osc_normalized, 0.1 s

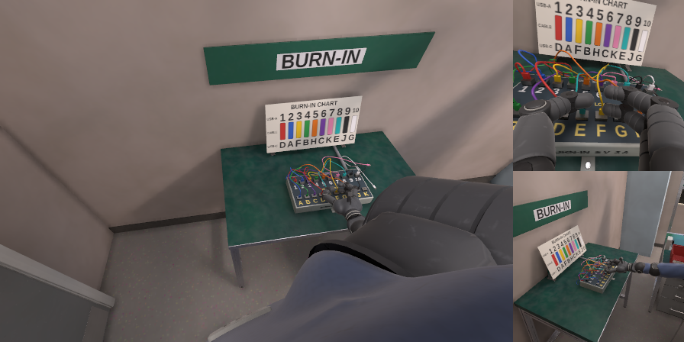R 417 -696 96, 82 -49 -30, -49 -87 8, 13, tips 0 -18 159, 15 17 160, -15 17 160. Base. Head -35 50. Camera 112 -50 954, 53 -36 -77, -57 -82 0

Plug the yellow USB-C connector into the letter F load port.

[-0.001, -0.003, -0.004, 0.000, 0.000, 0.000, 0.82, 0.000, 0.000, 0.000, 0.000, 0.000, 0.000, 0.000, 0.000, 0.000, 0.000, 0.000, 0.000, 0.000, 0.000]
